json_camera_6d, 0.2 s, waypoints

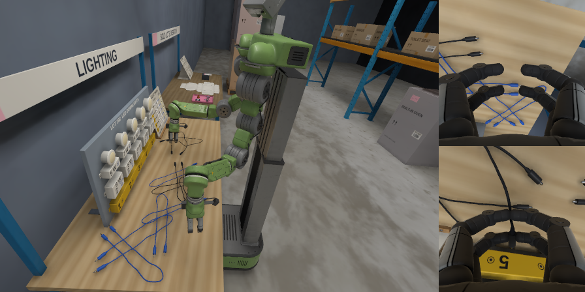R -325 -32 1432, -19 84 50, 28 54 -79, 0, tips 19 -8 132, 18 5 132, -18 11 129, -18 -11 130. L -102 316 825, -10 83 54, 17 55 -82, 22, tips 18 19 130, 18 -19 131, -18 -19 131, -18 19 131. Base. Camera 1636, 10 -84 -54
{"right": {"position": [-0.325, -0.032, 1.432], "rotation": [0.940, 0.008, 0.341, 0.283, 0.538, -0.794], "gripper": 0.000, "thumb": [0.019, -0.008, 0.132], "index": [0.018, 0.005, 0.132], "middle": [-0.018, 0.011, 0.129], "ring": [-0.018, -0.011, 0.130]}, "left": {"position": [-0.102, 0.316, 0.825], "rotation": [0.980, -0.013, 0.200, 0.174, 0.550, -0.817], "gripper": 0.022, "thumb": [0.018, 0.019, 0.130], "index": [0.018, -0.019, 0.131], "middle": [-0.018, -0.019, 0.131], "ring": [-0.018, 0.019, 0.131]}, "base": [0.000, 0.000, 0.000]}

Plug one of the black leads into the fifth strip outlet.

{"right": {"position": [-0.363, -0.036, 1.453], "rotation": [0.967, 0.123, 0.222, 0.122, 0.541, -0.832], "gripper": 0.000, "thumb": [0.019, 0.009, 0.118], "index": [0.018, -0.020, 0.111], "middle": [-0.018, -0.010, 0.115], "ring": [-0.018, 0.011, 0.114]}, "left": {"position": [-0.104, 0.316, 0.826], "rotation": [0.980, -0.014, 0.199, 0.174, 0.549, -0.817], "gripper": 0.022, "thumb": [0.018, 0.019, 0.130], "index": [0.018, -0.020, 0.131], "middle": [-0.018, -0.020, 0.131], "ring": [-0.018, 0.019, 0.131]}, "base": [0.000, 0.000, 0.000]}
